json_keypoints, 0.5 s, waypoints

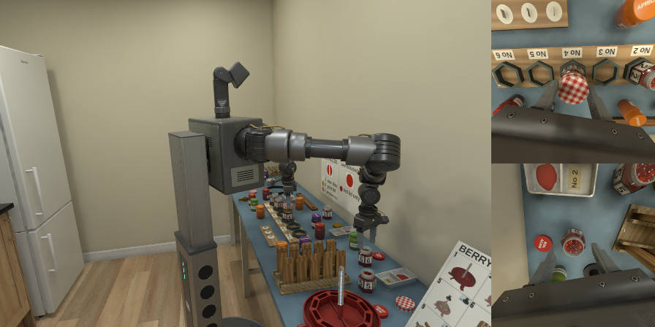R 466 -391 97, 0 0 -100, -100 -6 0, 68. L 447 97 113, 0 0 -100, 56 83 0, 54. Base. Camera -448 -1095 692, 46 86 -22, 87 -49 -5
{"right": {"points": [465.8, -391.5, 217.3, 509.6, -388.6, 97.3, 422.3, -393.9, 97.2]}, "left": {"points": [446.9, 96.5, 233.4, 468.2, 127.4, 113.6, 426.6, 65.8, 113.3]}, "base": [0.0, 0.0, 0.000]}

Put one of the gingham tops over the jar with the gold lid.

{"right": {"points": [465.3, -390.6, 187.2, 509.0, -387.2, 67.2, 421.7, -393.4, 67.2]}, "left": {"points": [447.2, 96.4, 215.1, 466.8, 124.9, 95.2, 428.6, 68.2, 95.0]}, "base": [0.1, 0.0, 0.000]}
